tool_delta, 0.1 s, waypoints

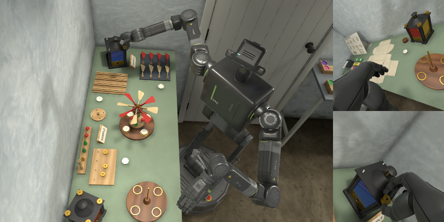R -134 1343 1436, -7 99 10, -62 -12 78, 23, tips 15 28 125, 24 65 125, 6 66 126, -10 40 65, -21 39 59. L 223 1235 433, 0 100 0, 74 0 67, 96, tips 15 12 123, 21 -106 124, 4 -106 125, -13 -107 122, -28 -104 102. Base. Camera 1521, 8 81 57, 99 -10 0

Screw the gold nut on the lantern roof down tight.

R498500501500507453493t500505499i500498500m500497500r500500501l500500501 L500501499500500500500 B500500500
